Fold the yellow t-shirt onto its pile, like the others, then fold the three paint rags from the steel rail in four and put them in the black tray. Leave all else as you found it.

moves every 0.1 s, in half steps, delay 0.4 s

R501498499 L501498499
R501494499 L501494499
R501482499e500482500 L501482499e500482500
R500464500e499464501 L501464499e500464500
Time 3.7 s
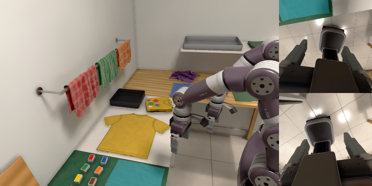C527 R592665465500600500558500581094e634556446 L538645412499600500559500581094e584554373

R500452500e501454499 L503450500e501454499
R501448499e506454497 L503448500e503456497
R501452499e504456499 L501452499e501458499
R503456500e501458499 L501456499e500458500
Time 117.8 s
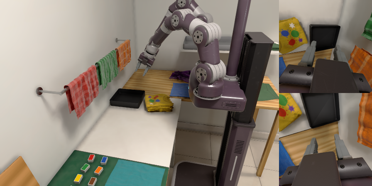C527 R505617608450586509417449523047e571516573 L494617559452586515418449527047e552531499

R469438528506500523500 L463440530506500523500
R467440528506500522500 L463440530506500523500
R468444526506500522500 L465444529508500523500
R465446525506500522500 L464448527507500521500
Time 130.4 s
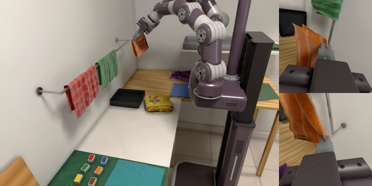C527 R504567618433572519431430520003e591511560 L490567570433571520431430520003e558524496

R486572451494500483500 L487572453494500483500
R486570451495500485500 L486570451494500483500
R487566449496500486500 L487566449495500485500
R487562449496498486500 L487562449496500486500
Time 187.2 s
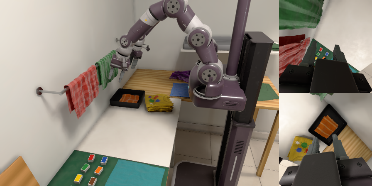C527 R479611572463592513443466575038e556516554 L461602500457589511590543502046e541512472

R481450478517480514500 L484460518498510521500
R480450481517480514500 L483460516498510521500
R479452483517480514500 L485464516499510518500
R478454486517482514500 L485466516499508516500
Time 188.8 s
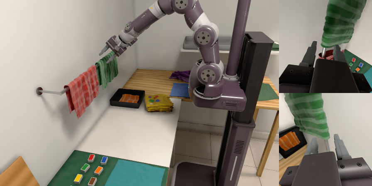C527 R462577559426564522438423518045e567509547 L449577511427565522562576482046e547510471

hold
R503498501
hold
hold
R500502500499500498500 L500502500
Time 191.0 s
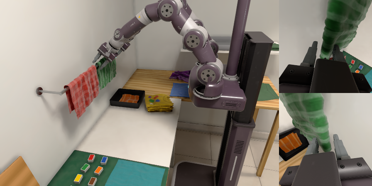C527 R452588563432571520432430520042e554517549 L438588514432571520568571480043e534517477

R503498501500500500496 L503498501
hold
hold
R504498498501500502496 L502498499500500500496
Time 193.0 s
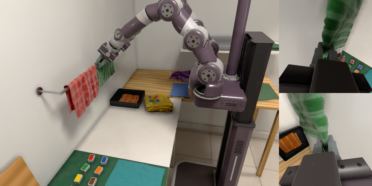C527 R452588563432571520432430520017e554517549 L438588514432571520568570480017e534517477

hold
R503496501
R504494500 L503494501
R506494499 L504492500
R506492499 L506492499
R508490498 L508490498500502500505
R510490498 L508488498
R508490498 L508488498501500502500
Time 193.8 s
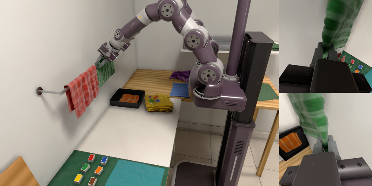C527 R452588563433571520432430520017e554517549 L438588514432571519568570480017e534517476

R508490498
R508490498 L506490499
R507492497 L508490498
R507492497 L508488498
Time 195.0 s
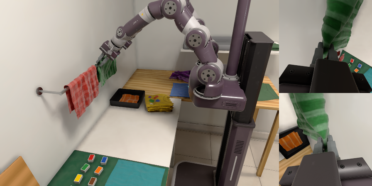C527 R455584562432570520433429520012e558514549 L441585513432571520568571480014e537514475

hold
L504500498500500500505
L502500499
hold
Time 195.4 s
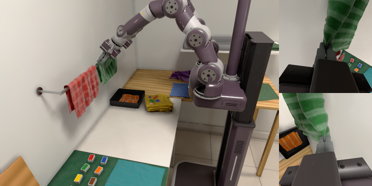C527 R456584562432570520432429520004e558514549 L442583513432570520568571481006e538513475

hold
hold
hold
hold
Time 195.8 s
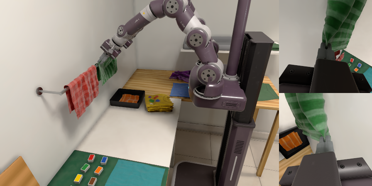C527 R456584561432570520432429520003e558514549 L442583513432571520568571481004e538513475

hold
hold
hold
hold
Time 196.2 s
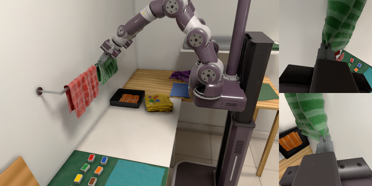C527 R456584561432570520432429520004e558514549 L442583513432571520568571481004e539513475

hold
hold
hold
hold
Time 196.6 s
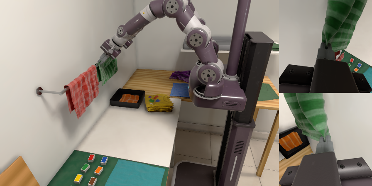C527 R456584561432570520432429520004e558514549 L442584513432571520568571481004e538513475

hold
hold
hold
hold
hold
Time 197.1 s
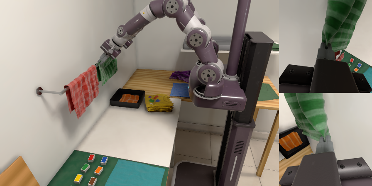C527 R456584561432570520432429520004e558514549 L442584513432571520568571481004e539513475

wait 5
R506490499 L504490498500500500490
R510480498 L508480498
R512474497 L510472498
R512472497 L513472499
R514470496 L514472498
R516470497 L516470497
R520470495 L519468493
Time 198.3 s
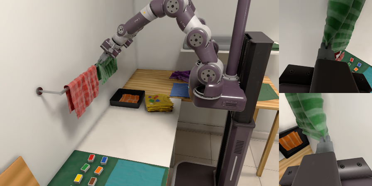C527 R457581561432571520432429520003e561512548 L443581513432571520568571481003e540512474

R522470494 L521470493
R523472492 L523470494
R523474492 L523474494
R527478492 L525478493
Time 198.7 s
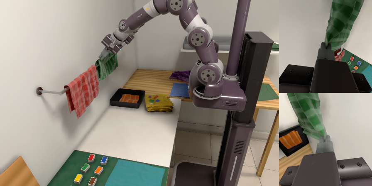C527 R459575561432570520432429520003e565510548 L445575512432571520568571481003e544510472

R529480491501500497500 L529482491499500498500
R535482490 L535482490
R542486490498500496500 L542484490498500496500
R547486487498500496500 L547486487498500496500
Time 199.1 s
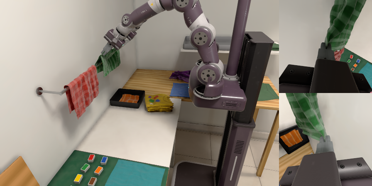C527 R464570559432570520433429520003e571507548 L450569510432571520568571481003e550507470

R549488486498500496500 L549488486497500495500
R550490484497500495500 L550492484
R546494481499500494500 L546494481497500495500
R540500482498500492500 L541500479498500490500
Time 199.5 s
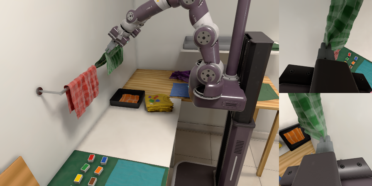C527 R472566557433572519431430520003e578504547 L457566508433572520569570480003e557504467

R536510481496500486500 L535508480496500486500
R531526481494500483500 L530526480494500483500
R529542482493500481500 L528542480495500480500
R529560482494500478500 L529560482495500480500
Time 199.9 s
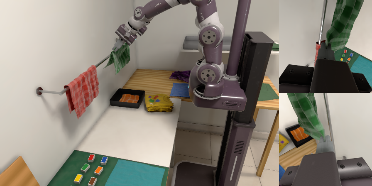C527 R482565554436574519429433521003e585502547 L467565505436574519571567479003e564502463

R527570483494500478500 L529572482493500481500
R527578483493500481500 L527578481493500481500
R529580482493500481500 L527580481494500478500
R530580480495500480500 L530578480495500480500
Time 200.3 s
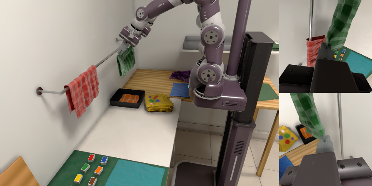C527 R488572550445582516421443523003e584503546 L474572500446582516579557477003e564502463

R530574480493500481500 L530574480493500481500
R532572479494500483500 L534570478494500483500
R532568479496500486500 L534568478496500486500
R535568475497500488500 L535566475497500488500
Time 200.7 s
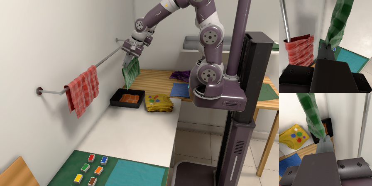C527 R494589546458590512414457526003e577505545 L479589496459590512587543475003e558504465

R535568475495500489500 L534568473497500488500
R533568476495500489500 L533568472497500488500
R533568476497498488500 L531566472495500489500
R532564474497498488500 L530564475495500489500
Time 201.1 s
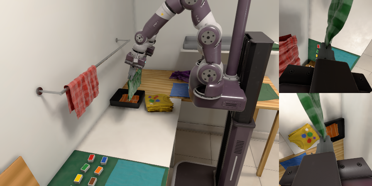C527 R500605541469595509409468527003e570508543 L485605492469595509591532473003e552507467

R531562477497500488500 L530562475497500488500
R529558478495500489500 L531558477497500488500
R528554479496500491500 L529554478498500490500
R527552481496500491500 L526552479497500493500
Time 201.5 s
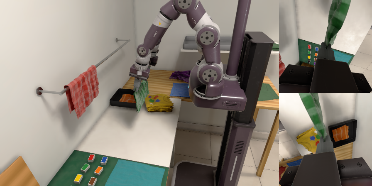C527 R506620536478597507407477527003e563512540 L492620486478597507593523472003e545511468

R525548482497500493500 L524548480497500493500
R524544485498500492500 L521544484497500493500e462524504
R520540486497500495500 L520540486497500495500e464524503
R518538487497500495500 L518536487498500496500e470524503
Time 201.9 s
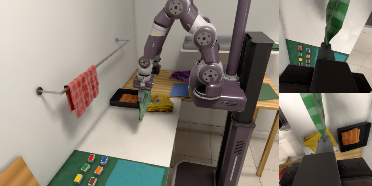C527 R512633531485599504405485528003e556518537 L497633481486599505595515472003e537516469

R519536489 L518534487500500496500e474526501
R517532490498500496500 L517530488499500494500
R517528490498500496500 L517528488
R514524492498500496500 L516526491498498496500
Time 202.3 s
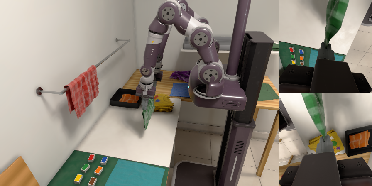C527 R516643528491600503404490528003e550523533 L501643477490599503595510472003e530521470

R510522493498500496500 L512522492498500496500
R505520497498500496500 L505520497
R498520501498500496500 L498520501498500496500
R491524504498500496500 L491522504
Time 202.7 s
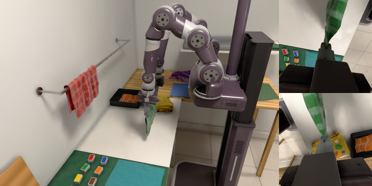C527 R519650525494600502404493528003e546528531 L505650475494600502596506472003e525526469

R487528506498500496500 L486526504498500496500
R485530507498500496500 L485530505498500496500
R483532506498500496500 L483532506497500495500
R477532508498500496500 L477534508
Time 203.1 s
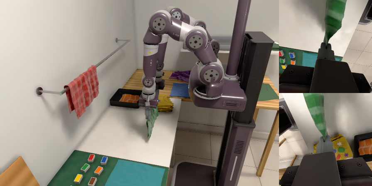C527 R519655525497600501404497528003e542533531 L505655474497600501596503472003e521530470

R474534510498500496500 L474534510498500496500
R467534511498500496500 L467532511
R461534511 L464532512499500498500
R460534514499500498500 L459534512501500497500
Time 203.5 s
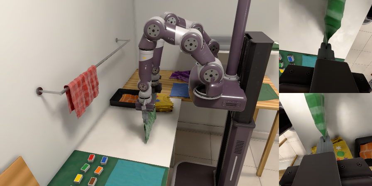C527 R515662526500600500404500528003e537540532 L501662475501600500596499472003e515538472

R458534515498500496500 L456534514500500496500
R458534513 L456534514
R458536513499500498500 L458536515499500498500
R459536512499500498500 L462536513499500498500
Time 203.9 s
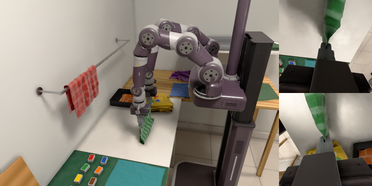C527 R507670528503600499404503528003e531549534 L493670478503600499596497472003e510547473

R462534513499500498500 L461534511499500498500
R464532512499500498500 L463532510499500498500
R466532511499500498500 L464530512499500498500
R467530511499500498500 L467530511
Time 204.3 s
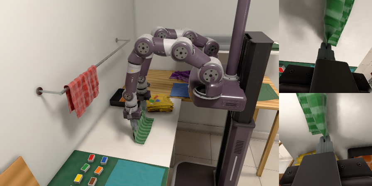C527 R498678531506600498404506528003e526561537 L483678481506600499596494472003e505557475

R467528511 L469528510499500498500
R471524509500500500500 L474524510
R475522507499500498500 L476520509
R481518507 L479518507500500500500
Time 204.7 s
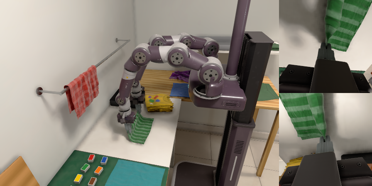C527 R490686534508600497404509528003e524572540 L475685483508600498596491472003e502568476

R485514505 L483514506
R491508504 L493508503
L498500501500500500500
hold
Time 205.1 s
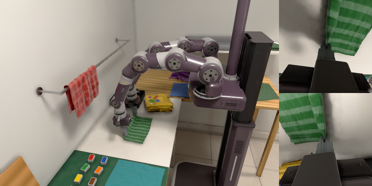C527 R483691535510599497405511528003e523582541 L469691485510600498595490472003e501577477

hold
R500500500500500500511 L501500502500500500511
R498502501500500500523 L498502501500500500523
R495500503501500502500 L495502503499500503500
